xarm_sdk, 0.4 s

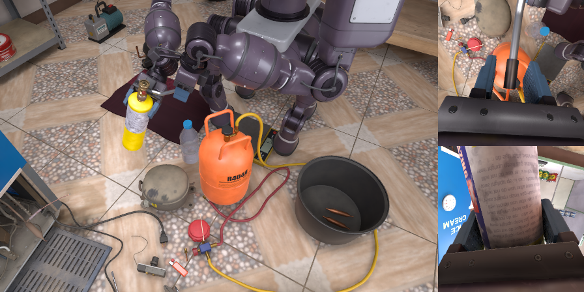R 589 -239 452, 90 0 -43, -16 92 -34, 75. L 549 -84 561, 5 -33 -94, -97 -25 3, 40. Camera 1067 311 1109, -55 -30 -78, -49 87 2
right.set_servo_cartesian([588.7, -238.6, 451.7, -141.2, 56.6, -136.1])
right.set_gripper_position(675)
left.set_servo_cartesian([549.0, -84.1, 561.5, 177.9, -19.5, -74.9])
left.set_gripper_position(365)

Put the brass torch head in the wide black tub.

right.set_servo_cartesian([588.0, -238.9, 454.1, -140.6, 56.6, -135.5])
right.set_gripper_position(543)
left.set_servo_cartesian([558.1, -120.3, 578.7, 179.5, -20.0, -79.4])
